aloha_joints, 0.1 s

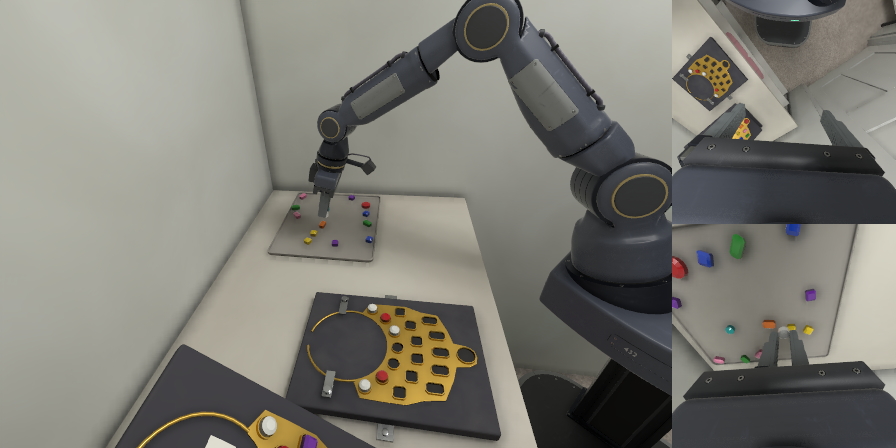R joints 52 29 -15 77 1 45 -15, 311 -694 77, 13 -16 -98, 77 64 0, 16. L joints -42 24 5 55 -17 115 42, 376 31 467, 0 0 -100, 0 100 0, 110. Torso joints 505. Base. Camera 722 -117 518, -50 -65 -57, -77 64 -5
[-0.735, 0.424, 0.089, 0.953, -0.302, 2.011, 0.725, 1.00, 0.906, 0.513, -0.259, 1.339, 0.026, 0.786, -0.257, 0.14, 0.505, 0.000, 0.000, 0.000]

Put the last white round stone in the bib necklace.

[-0.735, 0.423, 0.089, 0.954, -0.301, 2.011, 0.725, 1.00, 0.786, 0.442, -0.274, 1.493, -0.037, 0.727, -0.190, 0.00, 0.505, 0.000, 0.000, 0.000]
